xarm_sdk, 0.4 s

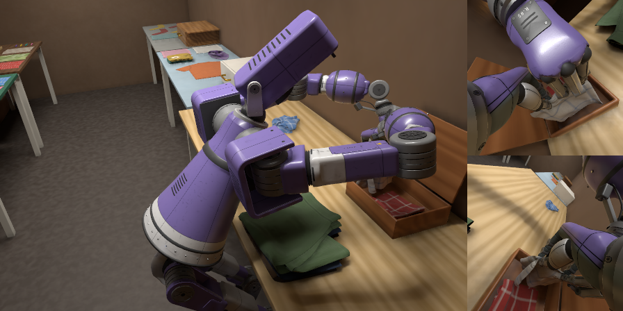R 539 33 174, 12 6 -99, 1 100 6, 0, tips 14 38 125, 22 50 126, 5 51 125, -13 48 122. L 620 30 173, 12 6 -99, 2 100 6, 0, tips 16 -40 126, 22 -54 126, 4 -49 126, -12 -47 121. Base. Camera -224 -869 820, 25 83 -49, 95 -32 -5
right.set_servo_cartesian([539.4, 33.2, 174.3, 176.7, 7.0, 178.8])
right.set_gripper_position(0)
right.move_thumb(14.1, 38.0, 124.8)
right.move_index(22.3, 50.2, 125.5)
right.move_middle(4.5, 51.0, 125.5)
right.move_ring(-12.9, 48.0, 121.6)
left.set_servo_cartesian([619.7, 30.4, 172.6, 176.5, 7.0, 178.5])
left.set_gripper_position(0)
left.move_thumb(15.9, -40.4, 125.6)
left.move_index(21.7, -53.5, 126.3)
left.move_middle(4.5, -49.5, 125.8)
left.move_ring(-12.2, -46.6, 121.4)
base.move(0.0, 0.0, 0.0)

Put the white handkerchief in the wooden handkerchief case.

right.set_servo_cartesian([542.1, 25.2, 136.6, 167.3, 9.8, 178.3])
right.move_thumb(19.1, 72.1, 108.1)
right.move_index(18.6, 31.3, 116.2)
right.move_middle(4.9, 41.3, 120.0)
right.move_ring(-12.7, 47.4, 121.6)
left.set_servo_cartesian([622.2, 23.4, 135.8, 167.3, 9.8, 178.5])
left.set_gripper_position(4)
left.move_thumb(19.8, -76.9, 107.2)
left.move_index(18.9, -32.4, 116.1)
left.move_middle(5.0, -38.2, 119.3)
left.move_ring(-12.2, -46.5, 121.4)
base.move(0.1, -0.1, 0.0)
